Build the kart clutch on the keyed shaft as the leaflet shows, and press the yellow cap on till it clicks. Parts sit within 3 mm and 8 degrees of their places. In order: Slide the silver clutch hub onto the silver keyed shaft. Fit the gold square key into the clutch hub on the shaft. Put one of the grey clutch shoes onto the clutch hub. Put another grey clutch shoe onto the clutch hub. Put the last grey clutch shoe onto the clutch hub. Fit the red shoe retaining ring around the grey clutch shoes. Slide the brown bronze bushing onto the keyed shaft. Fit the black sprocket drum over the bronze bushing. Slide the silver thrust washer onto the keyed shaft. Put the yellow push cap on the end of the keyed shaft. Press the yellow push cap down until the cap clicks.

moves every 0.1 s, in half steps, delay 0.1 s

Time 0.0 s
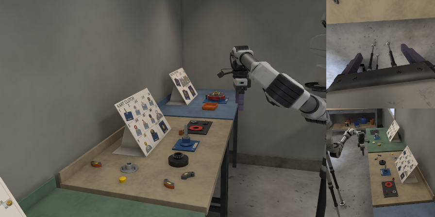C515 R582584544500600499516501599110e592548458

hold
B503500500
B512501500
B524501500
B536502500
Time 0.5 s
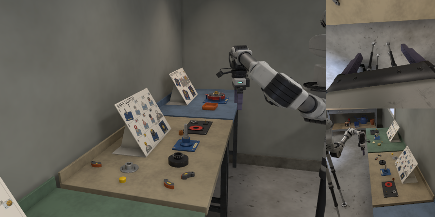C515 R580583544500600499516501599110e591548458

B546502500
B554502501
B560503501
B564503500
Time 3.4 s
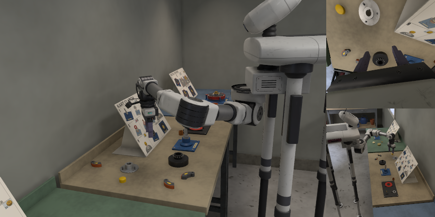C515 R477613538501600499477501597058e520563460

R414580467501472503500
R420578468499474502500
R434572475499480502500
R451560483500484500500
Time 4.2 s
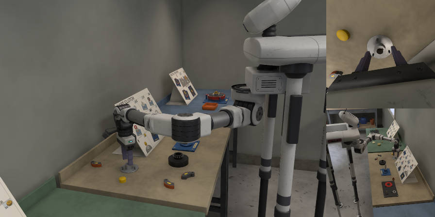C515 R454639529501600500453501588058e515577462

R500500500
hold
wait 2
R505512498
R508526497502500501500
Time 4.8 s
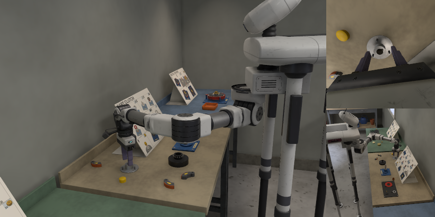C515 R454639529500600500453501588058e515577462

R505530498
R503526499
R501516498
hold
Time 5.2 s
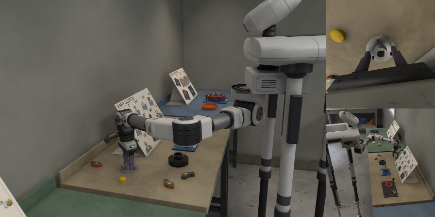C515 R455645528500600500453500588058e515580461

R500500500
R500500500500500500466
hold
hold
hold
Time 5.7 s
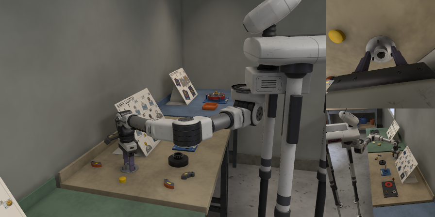C515 R455646528500600500453500588056e515581461

hold
hold
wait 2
R503482504499494502500
R510462507499486502500
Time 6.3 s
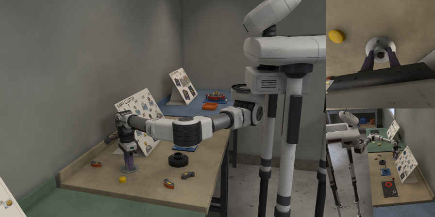C515 R455646528500600500453500588036e515581461

R526448515499466502500
R544442524499446502500
R558444533499428502500
R566452539499418502500
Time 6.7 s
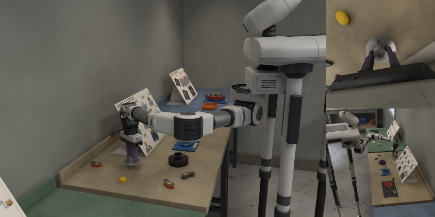C515 R461636531498600499433499574036e517574460

R571460541499410502500
R573466542500406504500
R573468542502406505500
R575470543502406505500
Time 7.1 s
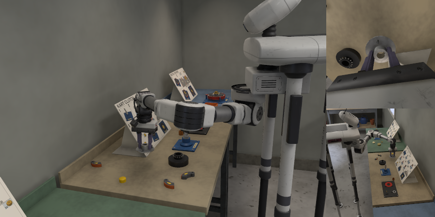C515 R476627540496600496402496517036e518565461

R575470543502406505500
R572470544504404506500
R573472542503404508500e487478527
R575472543503406508500e482486529
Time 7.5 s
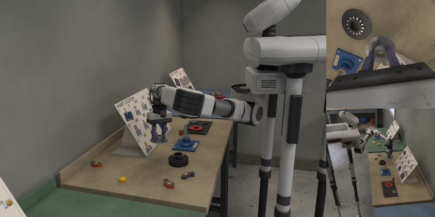C515 R492620550493600494415491449036e518554466

R573472542505406509500e476492535
R573470542505404509500e480478541
R575472543506404510500e476482549
R573472542506406510500e477478556
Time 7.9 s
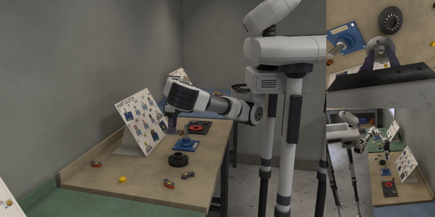C515 R508614559491599492469489405036e513551474

R569476540506408510500e475484561
R567482540506414510500e469498567
R559490535506426510500e477492560
R545498526505440509500e484488550
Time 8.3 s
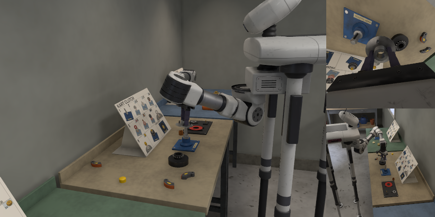C515 R523609568488599489536494407036e507548487

R531506515504458506500e485502535
R518512509503476504500e486514524
R506510505
hold
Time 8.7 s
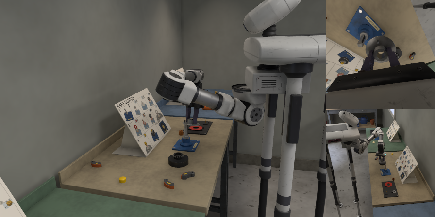C515 R531611572487598488565500424036e504549496

R500498500
hold
hold
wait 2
R493500519500498500500
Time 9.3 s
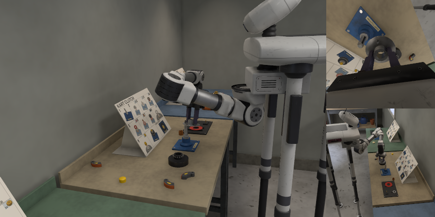C515 R531611572487598488565500424036e504549496

R485502540
R478504558
R476506564
R482508547
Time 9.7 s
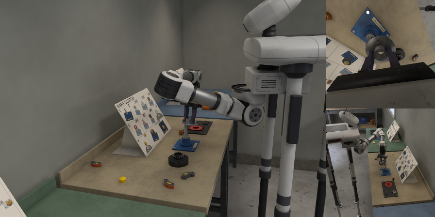C515 R528611580487598488566499425036e502548503

R490512524
R496514509
R500512504
R502512501
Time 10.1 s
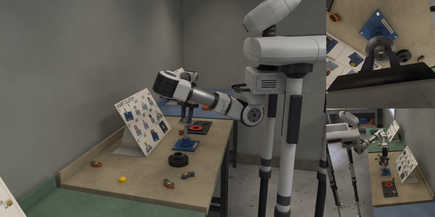C515 R525614587487598488566500425036e501549510

R501510498
R497506496
R497502496
R497502496504500497500
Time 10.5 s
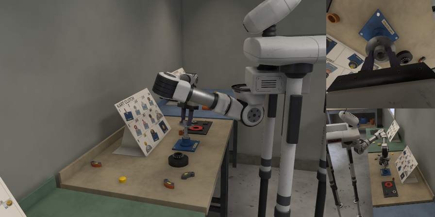C515 R525616587487598488566500425036e501550510

R497502496505500494500
R497502496511500487500e494532466
R496504498512500484500
R498504499510500489500
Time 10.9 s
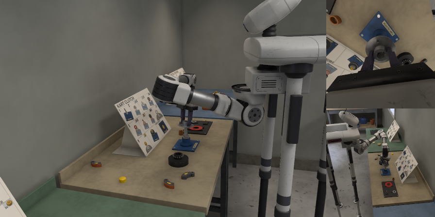C515 R525617587493600494566500425036e500554505

hold
hold
hold
R499516497501500498500
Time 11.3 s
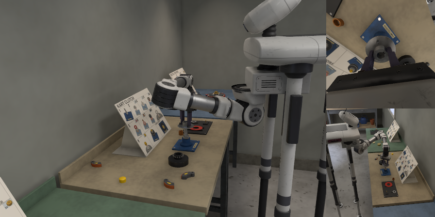C515 R525618586497600498566500425036e499557502

R501534498
R500548500502500496500
R502552501502500496500
R500540500
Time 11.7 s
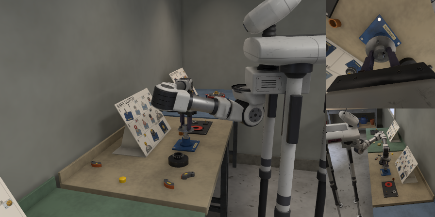C515 R525624586499600499566500425036e498560501

R500522500
R503508499
hold
R500500500501500498500
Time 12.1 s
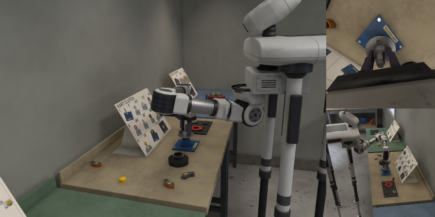C515 R525630586500600499566500425036e498563501

hold
hold
R500500500500500500512
hold
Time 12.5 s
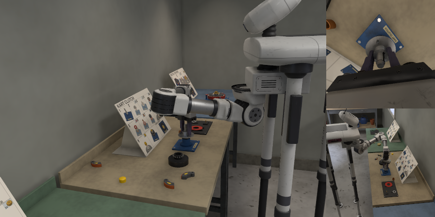C515 R525630586500600500566499425036e498564501

hold
hold
R500496500
R500480500
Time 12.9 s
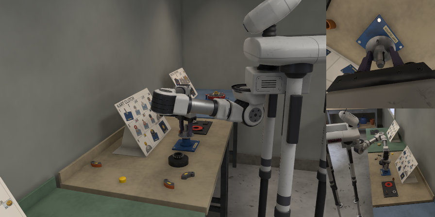C515 R525630586501600500566499425048e498564501

R500462500
R500438500e506478496
R500420500e509470495
R501414503e511464501
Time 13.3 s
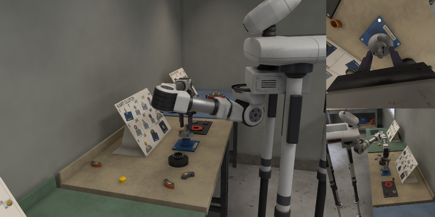C515 R525620587500600500566500425048e499560500

R506418510500504500500e510464512
R518440536500514500500e501470543
R532468562500524500472e493482579
R543496585500530500500e489498606
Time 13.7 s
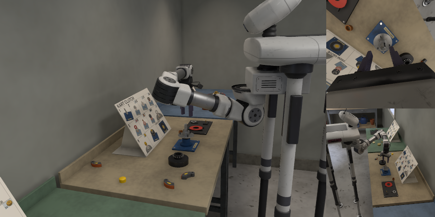C515 R528605592500600500560500420048e500553504

R550518598500536500500
R554532604500538500500
R554538604502538501500
R554540604502538501500
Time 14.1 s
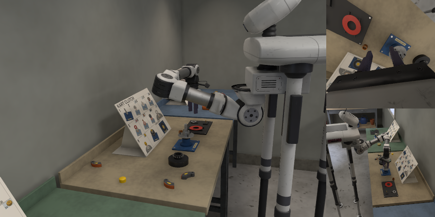C515 R539609613500600499537499407048e499553529

R552540603503538499500e522532615
R552542603503538499500e528538612
R552542603502538501500
R552542603502538501500
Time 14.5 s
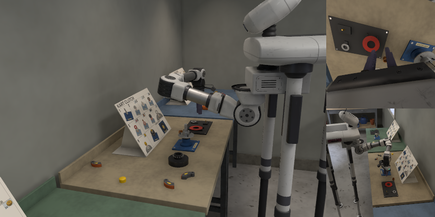C515 R550618636500600499509499400020e504559555

R552544603502538501500
R548546599503536499500
R545548591503534499500
R536548573502528501500
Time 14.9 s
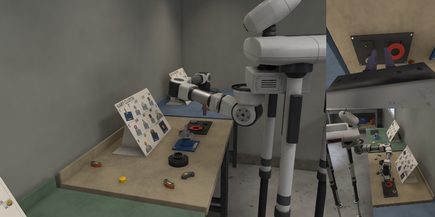C515 R561627657501600499481499402020e516566577

R525546554502520501500
R513538533503512499500
R506528516
hold
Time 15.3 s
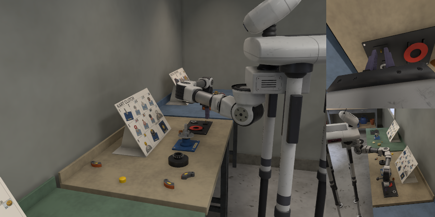C515 R566636668500600499468500405020e525572588

R500504500
hold
hold
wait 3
R498506499
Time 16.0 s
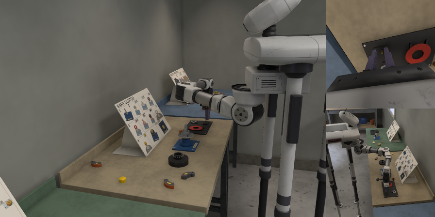C515 R566637668501600500468500405020e525573588

R498514499
R498516499
R498512499
R498508499
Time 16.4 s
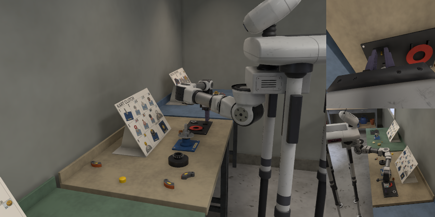C515 R566640668500600500468500405020e525575588

hold
hold
R500500500499502502480
hold
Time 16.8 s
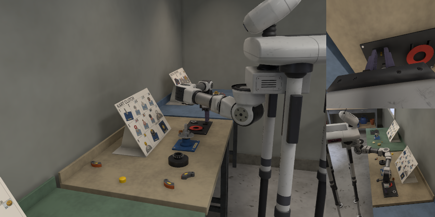C515 R566640667500600500468500405020e525575588

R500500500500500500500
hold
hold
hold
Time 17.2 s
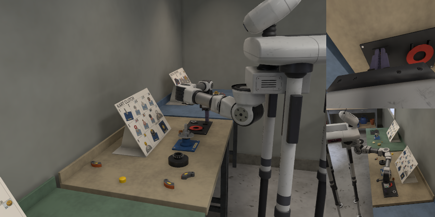C515 R566640667500600500467500405004e525575588

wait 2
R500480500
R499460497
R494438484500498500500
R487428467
